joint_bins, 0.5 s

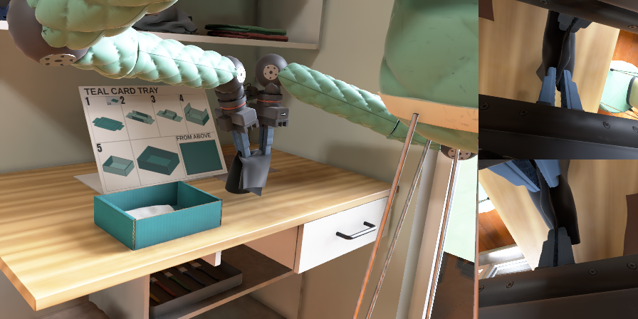R joints 17 38 -25 113 43 -107 -46, 648 -311 937, 0 0 -100, 99 -15 0, 3. L joints 67 12 -95 93 73 -63 -18, 660 -236 940, -5 -34 -94, -99 16 0, 9. Torso joints 885. Base. Camera -83 670 1221, 62 -74 -25, -75 -65 7

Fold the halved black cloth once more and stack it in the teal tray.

150 147 100 139 152 134 157 2 134 137 131 144 131 122 134 12 128 128 128 128
